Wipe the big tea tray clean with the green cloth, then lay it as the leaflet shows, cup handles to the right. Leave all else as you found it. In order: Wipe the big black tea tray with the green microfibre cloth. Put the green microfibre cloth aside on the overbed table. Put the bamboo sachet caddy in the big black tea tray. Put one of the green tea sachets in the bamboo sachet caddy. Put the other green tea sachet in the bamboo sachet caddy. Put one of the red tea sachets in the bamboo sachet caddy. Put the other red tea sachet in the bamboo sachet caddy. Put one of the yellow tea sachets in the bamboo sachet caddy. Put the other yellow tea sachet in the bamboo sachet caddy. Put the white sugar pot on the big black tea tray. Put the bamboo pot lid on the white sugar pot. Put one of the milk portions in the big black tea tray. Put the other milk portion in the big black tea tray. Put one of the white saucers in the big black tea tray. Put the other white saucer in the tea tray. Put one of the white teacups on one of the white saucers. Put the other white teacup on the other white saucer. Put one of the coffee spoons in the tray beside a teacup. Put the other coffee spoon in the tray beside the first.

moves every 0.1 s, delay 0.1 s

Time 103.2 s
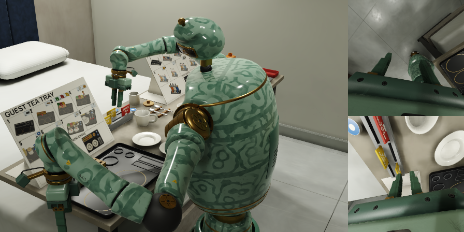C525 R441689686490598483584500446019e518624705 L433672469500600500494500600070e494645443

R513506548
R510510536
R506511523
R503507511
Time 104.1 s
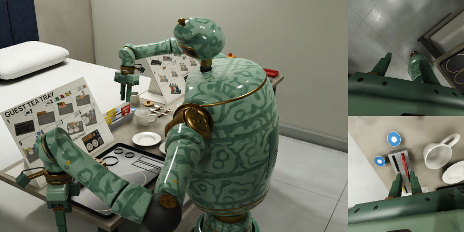C525 R446693706490598483584500446019e522626707 L433672469500600500494500600070e494644443

R501522500
R501526501e497508499
R500521501
R500512499
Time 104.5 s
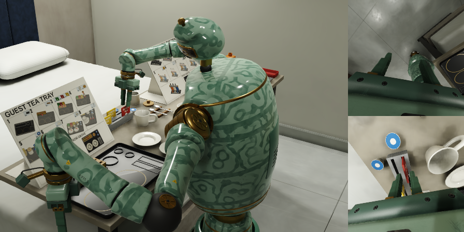C525 R446702706490598483584500446019e521630706 L433672470500600500494500600070e494644443

R501504499500501501500
hold
R501499500500500500480
R500499500
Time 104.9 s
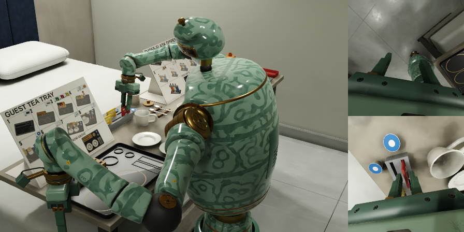C525 R446704706489598483584500446017e521630706 L433672470500600500494500600070e494644443

hold
hold
hold
hold
R500486500
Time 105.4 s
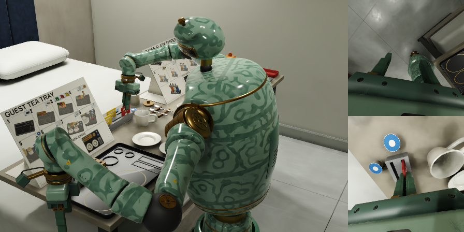C525 R446704706489598483584500446003e521630706 L433672469500600500494500600070e494644443

R500472500
R500464499
R500463496
R497463483499500500500
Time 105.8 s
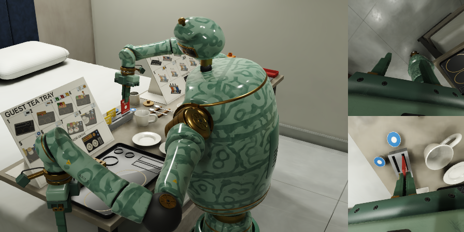C525 R446691705489598483584500446003e523625707 L433672469500600500494500600070e494644443

R494464468
R492472456499500501500
R490482449
R489491446498499501500
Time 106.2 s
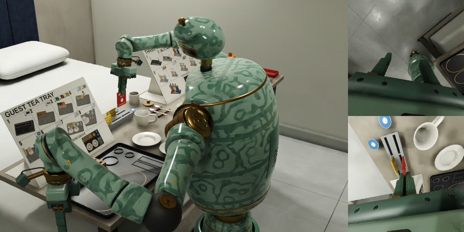C525 R442679688488598483584501446003e521620705 L433672469500600500494500600070e494644443

R489496444e481495491
R490498444498500501500e480496490
R490498444498500501500e478496488
R490499444498500501500
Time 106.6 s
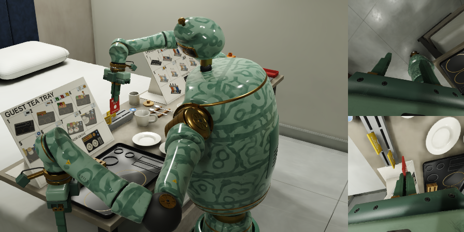C525 R438677665487597481584500446003e512618701 L433672469500600500494500600070e494644443

R489499444498500501500
R489499445498499501500
R489498445498499501500
R489498444498500502500
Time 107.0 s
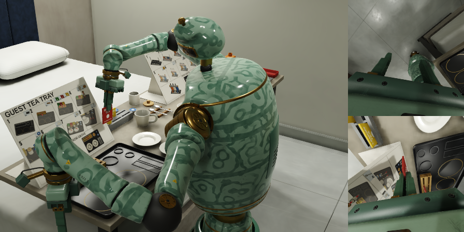C525 R433677641487597479585500447003e501617693 L433672470500600500494500600070e494644443

R489499444498500502500
R490499445498500501500
R489498444498500501500e473497468
R489498444
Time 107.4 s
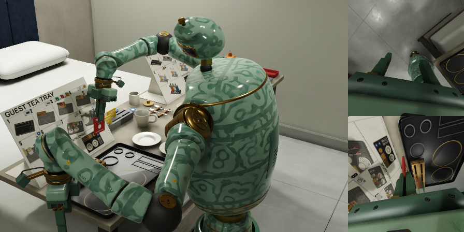C525 R429677617485596476585500447003e489617680 L433672470500600500494500600070e494644443

R489499445498500501500
R489500445498499502500
R489503446
R490508449499500502500
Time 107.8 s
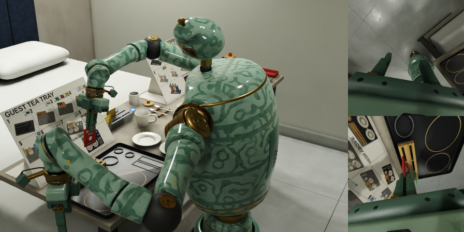C525 R424677594485596475585500447003e478618663 L433672470500600500494500600070e494644443

R491514455
R494523470499500501500
R497530485499500501500
R499530496
